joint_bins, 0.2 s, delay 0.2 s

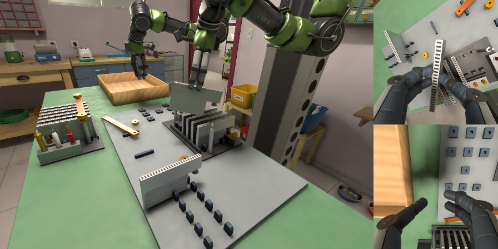R joints 3 14 90 -40 -95 -106, 556 -313 169, 0 0 -100, -12 99 0, 28, tips 0 -23 145, 12 22 146, -12 23 147. L joints -16 8 106 28 -110 80, 517 75 213, 30 13 -95, -51 -82 -27, 7, tips 0 12 145, 12 -12 147, -12 -12 146. Torso joints 824. Base. Camera 804 479 348, -48 -74 -47, -85 53 2

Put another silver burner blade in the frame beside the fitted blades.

128 128 129 128 128 128 57 128 128 128 128 128 128 128 128 128 117 126 123 122 150 171 0 128 128 129 128 128 128 128 129 128 128 128 128 128
